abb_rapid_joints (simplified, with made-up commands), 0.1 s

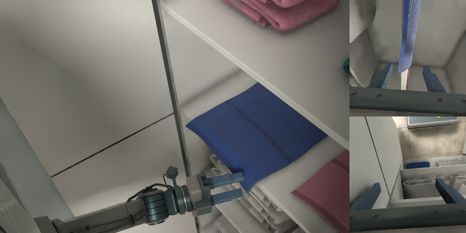R joints 6 0 105 0 -111 0, 474 -240 941, 0 0 -100, 0 100 0, 110. L joints -8 -6 72 -49 30 -53, 540 110 851, 93 -37 -5, 4 -2 100, 60. Torso joints 945. Camera 188 -330 1759, 30 59 -75, 81 -57 -13
T_ROB_R: MoveAbsJ [5.6,0.0,105.5,0.0,-111.1,0.0], v10, fine, tool0;
T_ROB_R: g_MoveTo 110.0;
T_ROB_L: MoveAbsJ [-8.1,-5.5,71.9,-48.9,30.3,-52.7], v10, fine, tool0;
T_ROB_L: g_MoveTo 60.4;
Set_torso [945.0];

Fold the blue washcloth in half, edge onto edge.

T_ROB_R: MoveAbsJ [5.6,0.0,105.6,-0.1,-111.2,0.0], v10, fine, tool0;
T_ROB_L: MoveAbsJ [-5.4,-6.1,69.1,-48.6,30.1,-53.6], v150, fine, tool0;
T_ROB_L: g_MoveTo 33.4;
